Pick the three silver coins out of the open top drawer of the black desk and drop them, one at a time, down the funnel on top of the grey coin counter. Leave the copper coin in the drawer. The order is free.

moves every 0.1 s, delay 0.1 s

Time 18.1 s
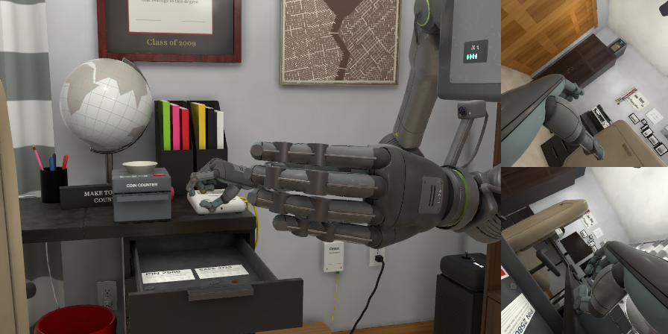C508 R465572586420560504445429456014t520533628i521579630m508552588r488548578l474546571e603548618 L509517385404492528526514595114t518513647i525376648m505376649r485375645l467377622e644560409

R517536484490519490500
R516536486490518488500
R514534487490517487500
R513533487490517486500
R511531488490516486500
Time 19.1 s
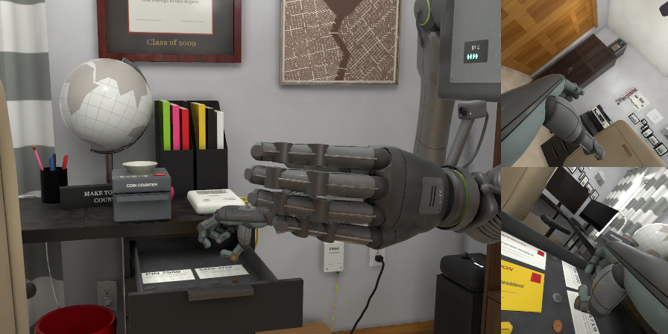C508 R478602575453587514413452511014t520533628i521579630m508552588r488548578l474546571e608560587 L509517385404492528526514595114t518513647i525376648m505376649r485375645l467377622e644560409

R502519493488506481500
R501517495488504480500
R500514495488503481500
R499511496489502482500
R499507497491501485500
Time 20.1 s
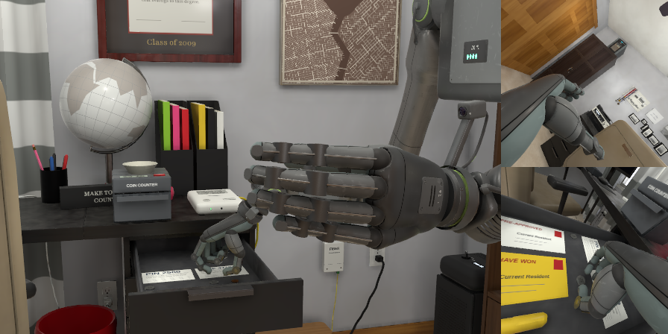C508 R480614570496600492404498527014t520533628i521579630m508552588r488548578l474546571e590558591 L509517385404492528526514595114t518513647i525376648m505376649r485375645l467377622e644560409

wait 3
R500499500
hold
hold
R498504501
R495508502
R494512503
R494511503
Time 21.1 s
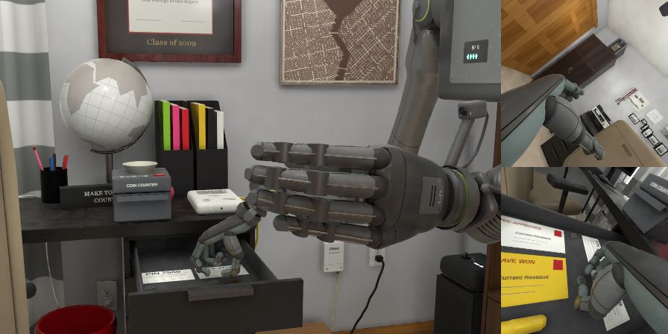C508 R479616570497600492404499527014t520533628i521579630m508552588r488548578l474546571e589558591 L509517385404492528526514595114t518513647i525376648m505376649r485375645l467377622e644560409

R497509502
R499506501
R500505500
R500503500
hold
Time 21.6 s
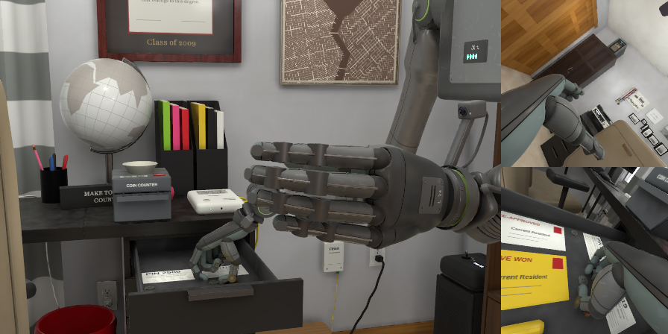C508 R477619571496600492404499527014t520533628i521579630m508552588r488548578l474546571e588558591 L509517385404492528526514595114t518513647i525376648m505376649r485375645l467377622e644560409

R501501500
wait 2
Rt500503500i500496500
Rt500504500i500495500
Ri500495500
Rt500503500i500495500
Ri500495500
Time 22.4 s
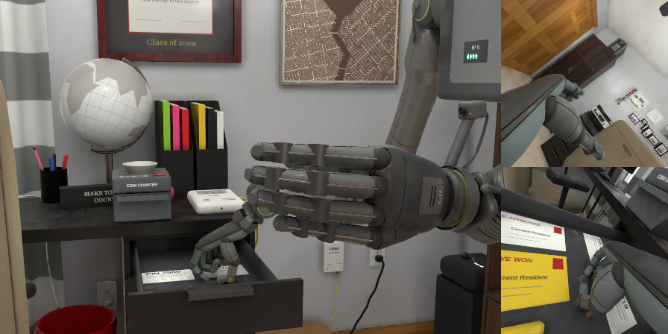C508 R477619571496600492404498527008t520537628i521574630m508552588r488548578l474546571e588558590 L509517385404492528526514595114t518513647i525376648m505376649r485375645l467377622e644560409

Rt500497500i500499500
Rt500500499i500498499m500500499r500500499l501500499
R502500500t501502499i501497498m500500496r500500496l501500497
Rt501503499i501496498
Rm500500496r500500496l501500497
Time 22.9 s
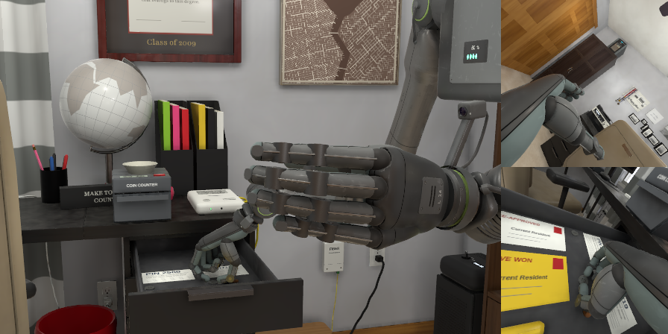C508 R477619571496600492404498527008t520536627i521572629m508552587r488548577l475546570e588558590 L509517385404492528526514595114t518513647i525376648m505376649r485375645l467377622e644560409

Rt500503499m500500496r500500497l501501497
Rm500500496r500500497l501501497
Rt500502499i500497499m500500496r500501497l500501497
Rm500501498
R501498500l500501500
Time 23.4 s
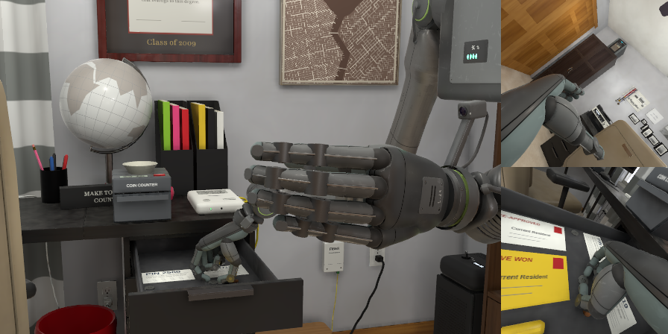C508 R477619571496600492404499527008t521537627i521572629m508552580r488548571l475548564e588558590 L509517385404492528526514595114t518513647i525376648m505376649r485375645l467377622e644560409

R501493501t500502500m500500501r499501501
R500486501500501501500l500500501
R499474503499502502500
R498463504498505503500
R496451508496509505500
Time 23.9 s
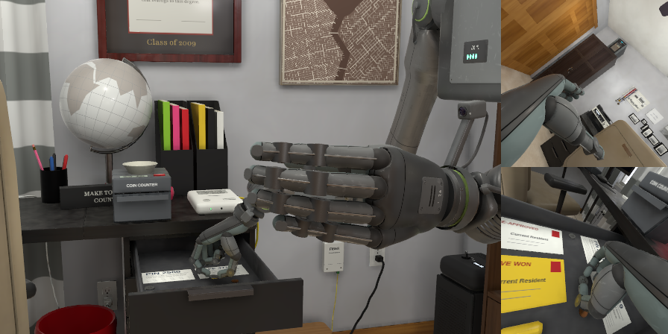C508 R477614572495600492404498528008t520536628i521572629m508552580r488549572l474548565e588557591 L509517385404492528526514595114t518513647i525376648m505376649r485375645l467377622e644560409

R493444510495514507500
R491440513493517509500
R488439514493519510500t500503498
R486439516492520510500t501504498i501497499r500500499
R483440518493520510500i501496499m500500499l501500499
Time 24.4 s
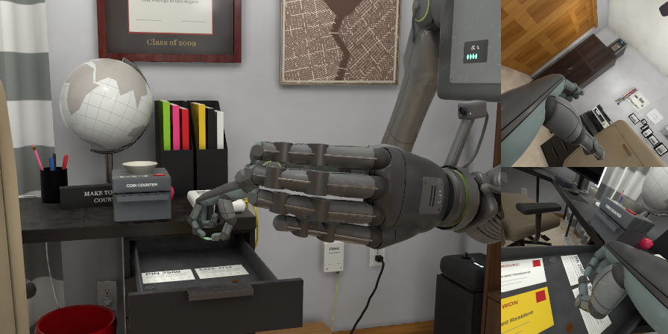C508 R473591576481597486413490549008t520536628i521572630m508552580r488549572l474548565e587555599 L509517385404492528526514595114t518513647i525376648m505376649r485375645l467377622e644560409

R481441520493520510500m500501498r500501498l501501498
R479443521493520510500m500501497r500501498
R477445523492520510500r500501498
R475447523492520510500l500500499
R474451525493519510500
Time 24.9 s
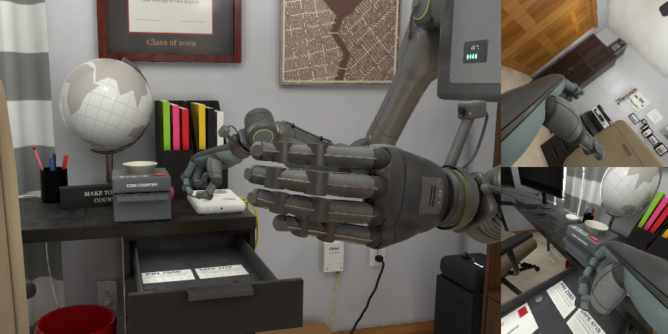C508 R464568584465592483431487571008t521536628i522572630m508553577r488550570l475549563e578549607 L509517385404492528526514595114t518513647i525376648m505376649r485375645l467377622e644560409

R473454525493519510500
R472458526493520511500
R471462527493520511500
R470468527493520511500
R470472527493520510500
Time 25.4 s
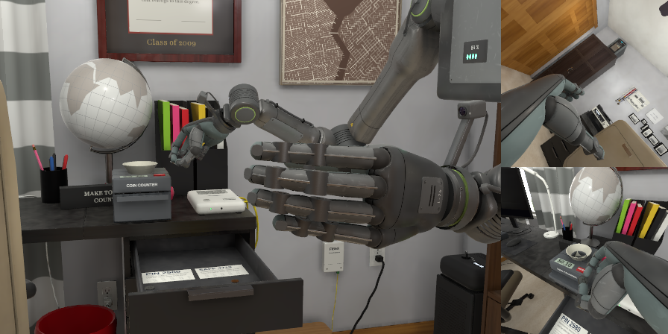C508 R450548596445582486459488590008t521536628i522572630m508553577r488550569l474549562e564541613 L509517385404492528526514595114t518513647i525376648m505376649r485375645l467377622e644560409

R469479528493520510500
R469484528493520510500
R470493528493520510500
R470499527493520510500
R471507526495517509500
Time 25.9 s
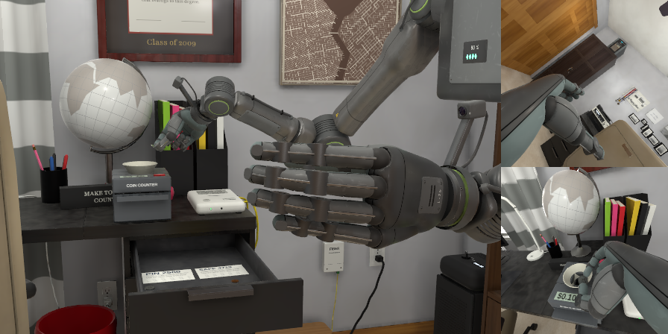C508 R435541608431573495488495599008t521536628i522572630m508553577r488550569l474549562e552534613 L509517385404492528526514595114t518513647i525376648m505376649r485375645l467377622e644560409

R472513525496513507500
R478515520
R485513514
R493508507500501501500
hold
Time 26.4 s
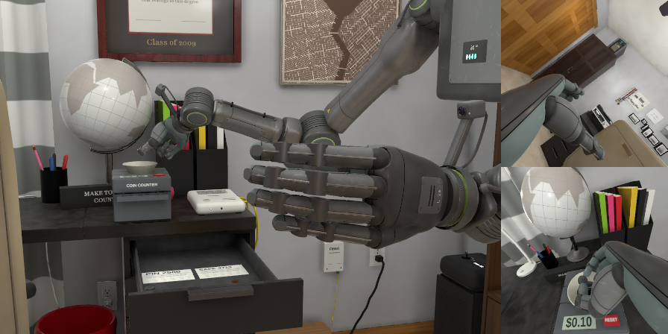C508 R425546617426567502502500600008t521536628i522572630m508553577r488550569l474549562e545531609 L509517385404492528526514595114t518513647i525376648m505376649r485375645l467377622e644560409

Rt500503499
Ri500497498m500500502r500500501l501500501
Rr500499502l501499502
Rm500499503
hold
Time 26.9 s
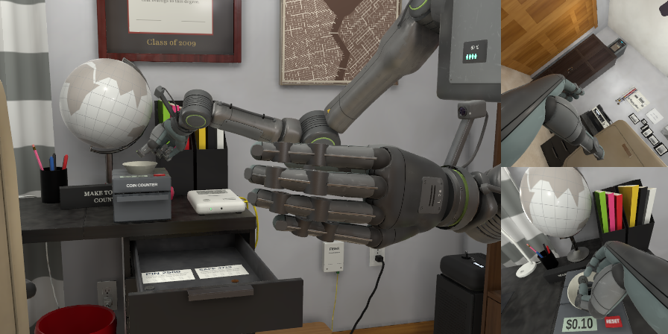C508 R424547617426567502503500600008t521536628i521572630m508553579r488549570l475548564e545531609 L509517385404492528526514595114t518513647i525376648m505376649r485375645l467377622e644560409

hold
R502498499
hold
R502498499
R501498499
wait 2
R501497500t500501499i500498499
Rt500501500i500499500
R501495500t500499500i500501500
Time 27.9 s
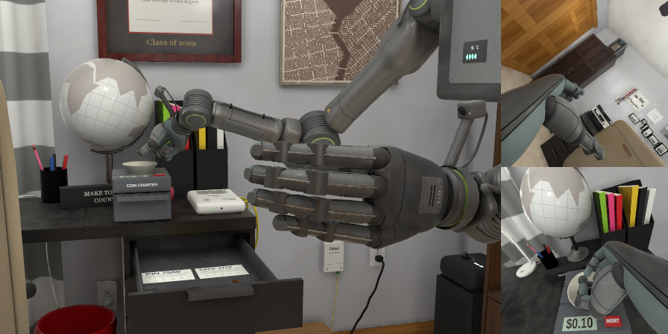C508 R424546617426567502503500600008t521536628i521572630m508552580r488549571l475548564e545531609 L509517385404492528526514595114t518513647i525376648m505376649r485375645l467377622e644560409

R502495498
R504492490t500498500i500502500
R508491479t500496500i499506500m500500504r500500502l500500502
R512494464t500497500m500500506r500501504
R516500453500500499500t500499500m500500506
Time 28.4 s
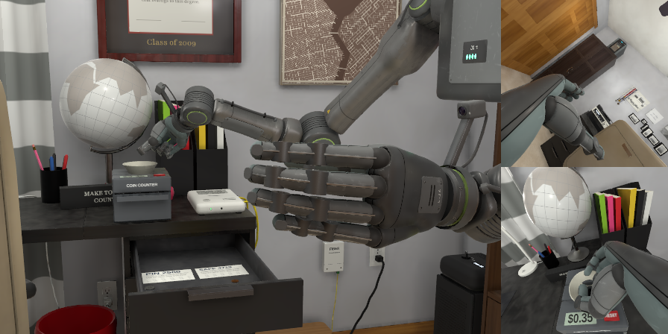C508 R426544613426567502503500600013t521533628i521576630m508552583r488549572l474548565e544532608 L509516385404492528526514595114t518513647i525376648m505376649r485375645l467377622e644560409

R518508446501498495500r500500502l500500502
R518514444501496489500m500500502r500500502
R516520445502494484500r500500502l500500502
R515526447502493480500r500500502l500500502
R514533449502493479500r500499502
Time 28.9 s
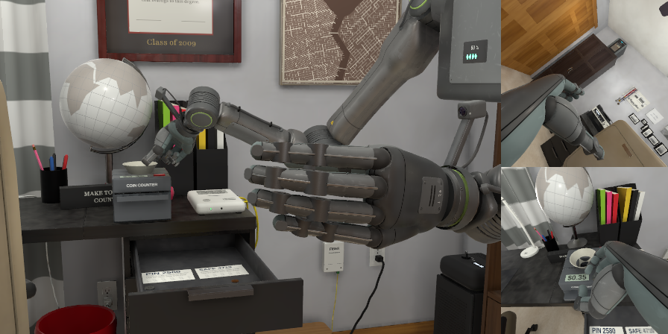C508 R433550591435576500498498600015t520533628i520579630m508552588r488550576l474548568e545540592 L509517385404492528526514595114t518513647i525376648m505376649r485375645l467377622e644560409

R513538451502493478500l501500501
R512543454502493479500r500499501l501499501
R510548458502493480500r500499501
R508553463502493481500l500499501
R506556468502493482500
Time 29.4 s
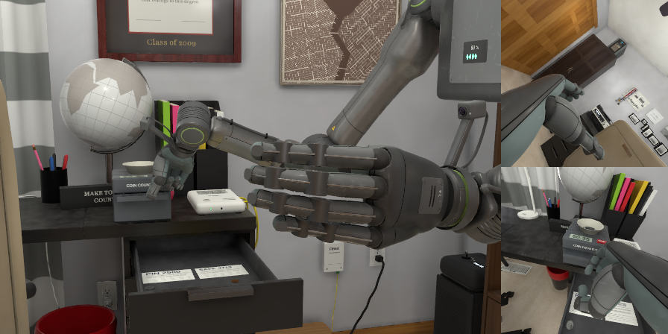C508 R439566573459591498488496599015t520533628i520579630m508552588r488548578l475547570e543543574 L509517385404492528526514596114t518513647i525376648m505376649r485375645l467377622e644560409

R505559473502494483500
R503560476501494484500
R502562481501495486500
R500561485501495488500
R499557490501497491500
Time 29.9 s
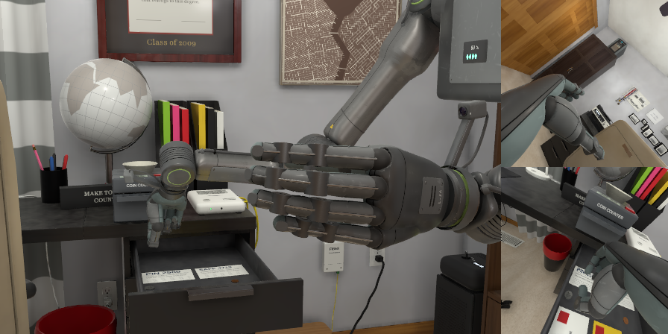C508 R442592561483598499478497598015t520533628i520579630m508552588r488548579l474546571e540541561 L509517385404492528526514596114t518513647i525376648m505376649r485375645l467377622e644560409

R499549493
R499537497500499498500
R500525499
R500512500
R501505500
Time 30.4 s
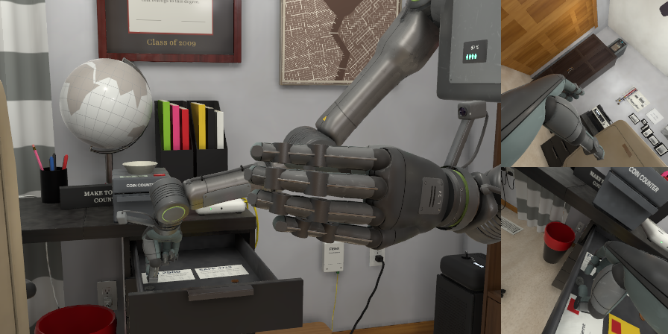C508 R441613558491600500475498597015t520533628i520579630m508552588r488548579l474546571e534536554 L509517385404492528526514595114t518513647i525376648m505376649r485375645l467377622e644560409

hold
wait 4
R501499502
hold
hold
hold
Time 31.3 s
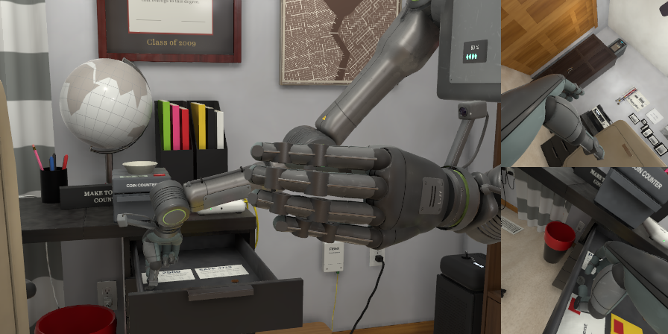C508 R441614558491600499475498597015t520533628i520579630m508552588r488548579l474546571e534536554 L509517385404492528526514595114t518513647i525376648m505376649r485375645l467377622e644560409

R500503503
R500508505
R500511507
R500510506
R500508504
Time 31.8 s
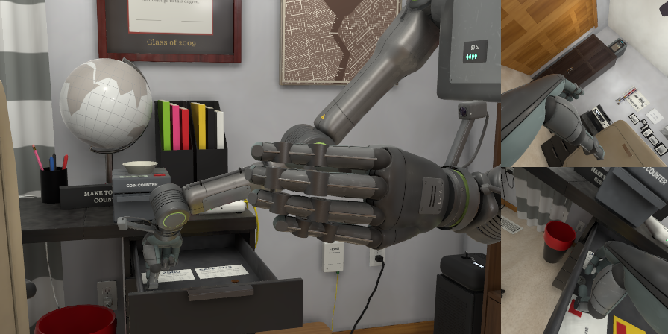C508 R441616560491600499475498597015t520533628i520579630m508552588r488548579l474546571e532534554 L509517385404492528526514595114t518513647i525376648m505376649r485375645l467377622e644560409

R500506502
R501504501
R501503501
hold
hold
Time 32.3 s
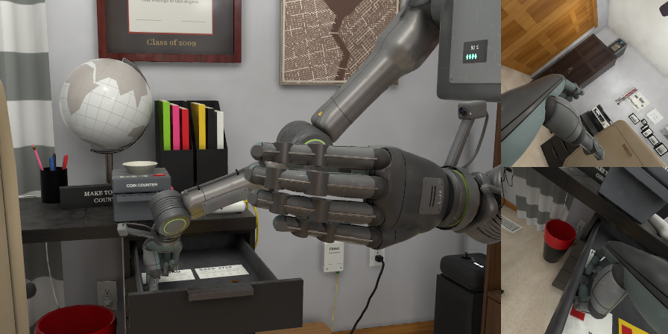C508 R441619561491600499475498597015t520533628i520579630m508552588r488548579l474546571e530533553 L509517385404492528526514595114t518513647i525376648m505376649r485375645l467377622e644560409

hold
Rt500502500i500498500
Rt500505500i500495500
hold
Ri500495500
R502499500i500495500
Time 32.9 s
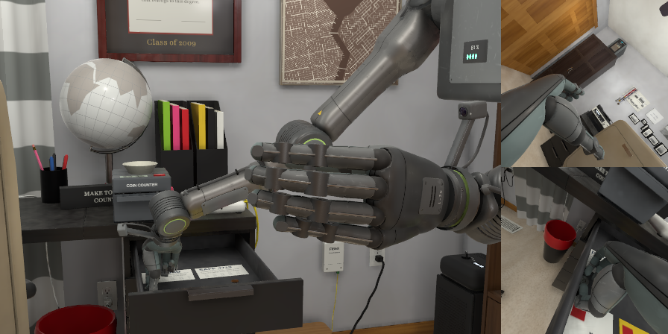C508 R440619561491600499475498597009t520537628i521575630m508552588r488548579l474546571e530532553 L509517385404492528526514595114t518513647i525376648m505376649r485375645l467377622e644560409

Rt500497500i500499500
R502500500t500499499i500498499m500500499r500500499l501500499
Rt501502498i501498498m500500496r500500496l501501497
Rt501504499i501496498
Rm500500496r500500496l501501497
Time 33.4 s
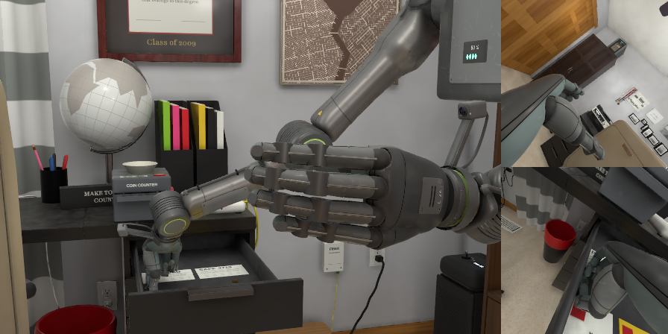C508 R441620561491600499475498597009t521536627i521572629m508552586r488548577l475547569e530532553 L509517385404492528526514595114t518513647i525376648m505376649r485375645l467377622e644560409

Rm500500496r500500497l500501497
Rm500500496r500500497
Rm500500496r500500497l500500497
Rm500500497r500501497l500501497
hold
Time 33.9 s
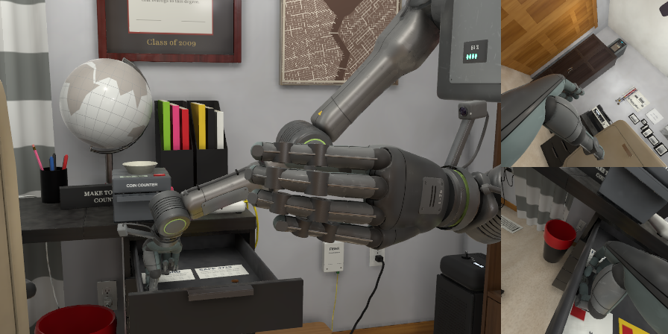C508 R441620561491600499475498597008t521537627i522573629m508552580r489548572l475548565e530532553 L509517385404492528526514595114t518513647i525376648m505376649r485375645l467377622e644560409

Rm500501498r499501498
hold
R502496500r499502499
R502490501
R502480501500501501500
R503468503500501503500
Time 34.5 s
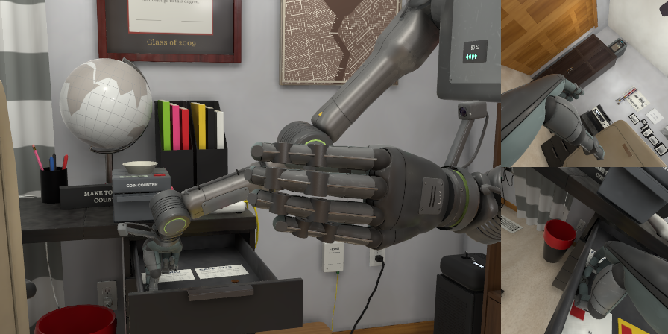C508 R441619561491600499475498597009t521536628i522572629m508553577r488550569l474549562e531533554 L509517385404492528526514595114t518513647i525376648m505376649r485375645l467377622e644560409

R504458504499502506500t500503499i500496499
R505450506499503509500
R505444508498504512500
R504440511498505515500
R503437514498506517500r500500499
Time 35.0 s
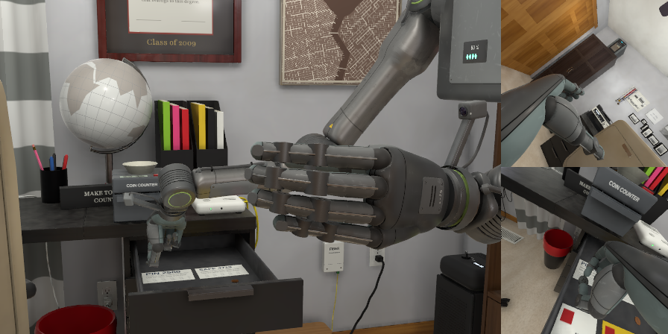C508 R442602562482598499478497598009t521536628i521572630m508553577r488551569l474549562e541541560 L509517385404492528526514595114t518513647i525376648m505376649r485375645l467377622e644560409

R501436518498507518500
R499437522498507519500
R497439526498507520500
R495441529498508521500
R493445532497508522500
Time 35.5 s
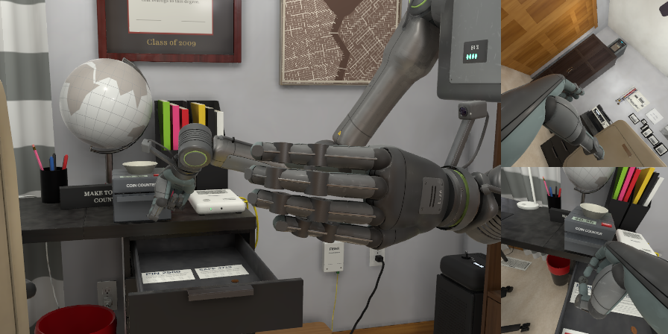C508 R440575570457590498488497599009t521536628i521572630m508553577r488550568l474549562e547546570 L509517385404492528526514595114t518513647i525376648m505376649r485375645l467377622e644560409

R492449535497508522500
R490454538497507522500
R489458542498507520500t500502499i501498499
R486463548499505515500m500500502r500500501l501500501
R484467553i500498499m500500503r500499502l501499502
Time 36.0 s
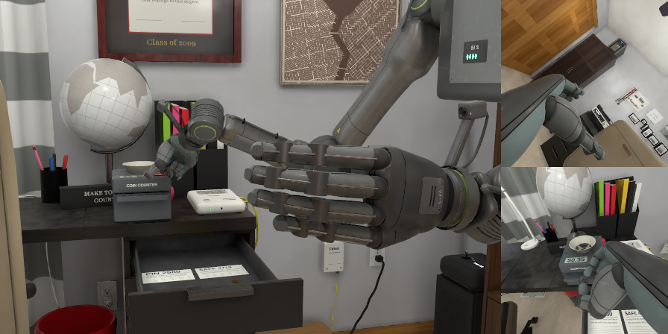C508 R435554585431573501500499600009t521536628i521572630m508553577r488550568l474549562e549544584 L509517385404492528526514595114t518513647i525376648m505376649r485375645l467377622e644560409

R483476558500501504500r500499503
R483484558m500499502l500499502
R486495553
R488500544
R492504532t500503499i501497499
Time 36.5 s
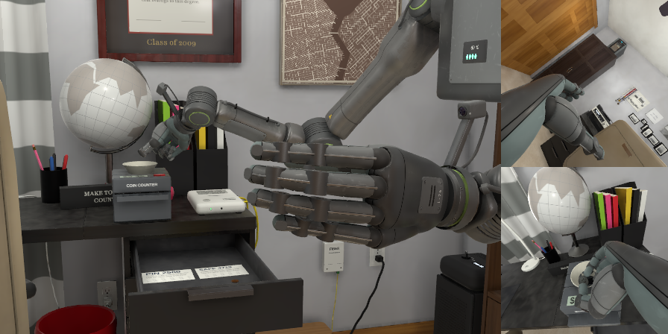C508 R428545606426567502503500600008t521536628i521572630m508552580r488549571l474548565e545535603 L509517385404492528526514595114t518513647i525376648m505376649r485375645l467377622e644560409

R496504521i501496499
R499502511m500501499r500500499l501501499
Ri500497499
Rm499500500l501500500
Rm500500501r500500501
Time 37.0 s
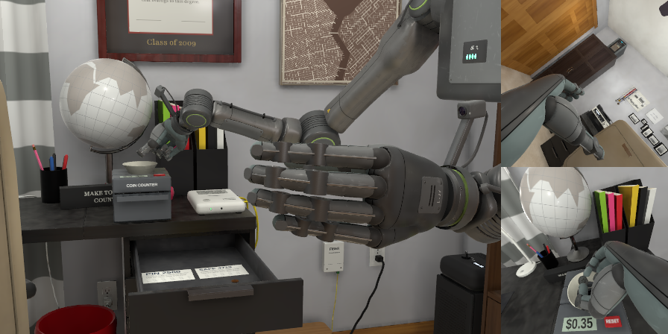C508 R424546617426567502503500600009t521536628i522572630m508553580r488549571l474548564e545531609 L509516385404492528526514595114t518513647i525376648m505376649r485375645l467377622e644560409

hold
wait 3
R501499498
hold
hold
hold
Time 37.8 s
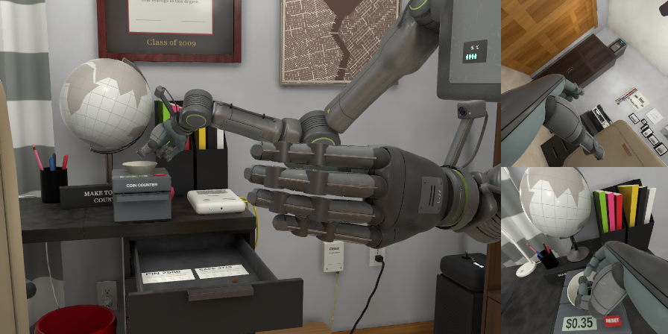C508 R424547617426567502503500600009t521536628i521572630m508553580r488549572l475548565e545531609 L509517385404492528526514595114t518513647i525376648m505376649r485375645l467377622e644560409

R501497500
R501496500t500501499i500499499
R501495500t500499500i500501500
R502494499
R503490499i500501500
R504485499t500497500i499505500m500499503r500500502l500500502
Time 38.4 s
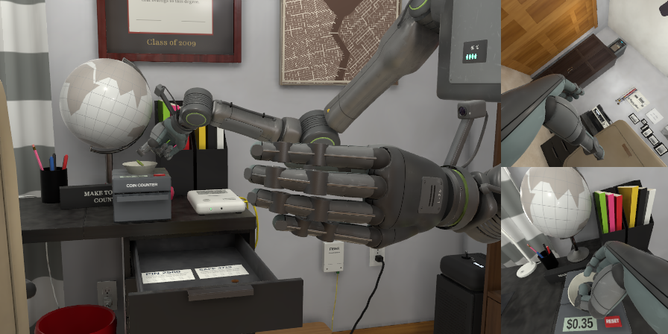C508 R424546617426567502503500600010t521535628i521572630m508553580r488549572l475548565e544531609 L509517385404492528526514595114t518513647i525376648m505376649r485375645l467377622e644560409

R508477499t499493501i499508499m500499505r500498504l500499504
R513470499t499491501i499510499m500500506r500498504l500499505
R522466499t499490500i499510499r500499503l501499503
R529465499t499495499i499507500m499500503r500500502
R535468498t500499499r500500502l500500501
